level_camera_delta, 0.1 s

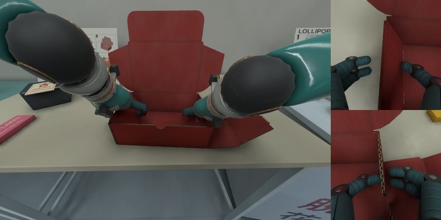R 117 226 294, 2 73 69, 100 0 -4, 13, tips 0 -16 129, 12 14 130, -12 14 130. L -118 209 281, 3 82 58, 100 -1 -4, 55, tips 0 37 139, 12 -34 134, -12 -34 134. Base. Head 0 35. Camera 244, 0 57 82, 100 0 0

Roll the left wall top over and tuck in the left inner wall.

R501504500503500500498t500503500i500498500m500498500 L500501500500500500498t500498499i500500500m500500500 B500500500
